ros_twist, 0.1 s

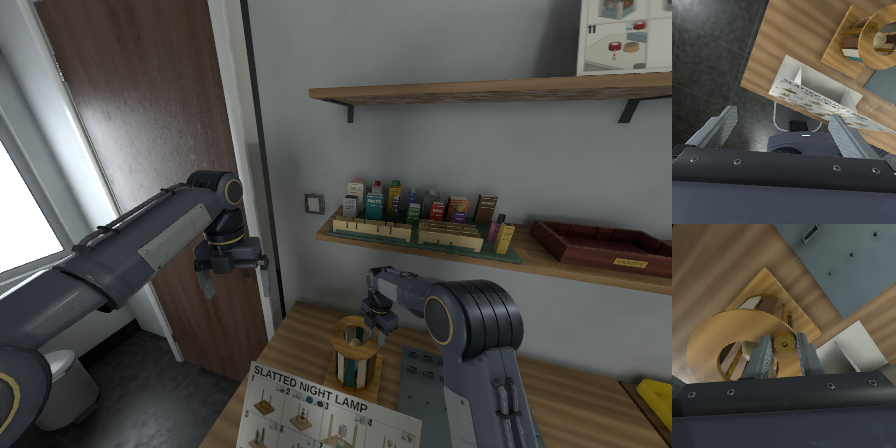R 551 -156 980, 0 -1 -100, -84 -54 0, 30. L 457 186 1260, 0 0 -100, 0 -100 0, 110. Base. Camera 66 -4 1592, 91 -5 -41, -5 -100 0

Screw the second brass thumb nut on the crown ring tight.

right_twist: {linear: {x: 0.000, y: 0.002, z: -0.005}, angular: {x: 0.08, y: 0.01, z: 2.09}}
right_gripper: {position: 0.030}
left_twist: {linear: {x: 0.000, y: 0.000, z: 0.000}, angular: {x: 0.00, y: 0.00, z: 0.00}}
left_gripper: {position: 0.110}
cmd_vel: {linear: {x: 0.000, y: 0.000}, angular: {z: 0.00}}
